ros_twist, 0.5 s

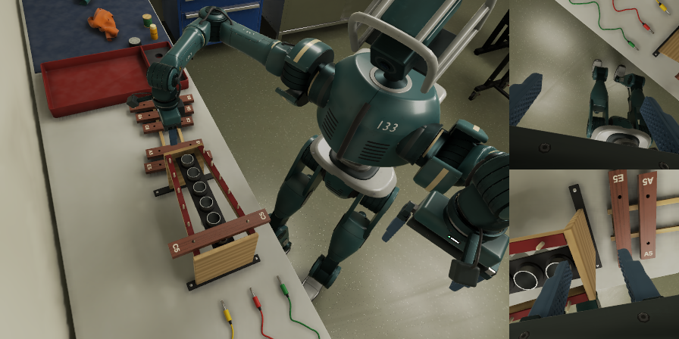R 358 -433 244, 0 0 -100, -44 -90 -1, 52. L 401 249 523, 0 0 -100, 0 -100 0, 110. Base. Camera 776 146 1029, -50 -32 -80, -65 76 10

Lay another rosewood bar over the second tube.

right_twist: {linear: {x: -0.123, y: -0.245, z: -0.071}, angular: {x: 0.01, y: 0.00, z: -0.04}}
right_gripper: {position: 0.052}
left_twist: {linear: {x: 0.000, y: 0.000, z: 0.000}, angular: {x: 0.00, y: 0.00, z: 0.00}}
left_gripper: {position: 0.110}
cmd_vel: {linear: {x: 0.000, y: 0.000}, angular: {z: 0.000}}
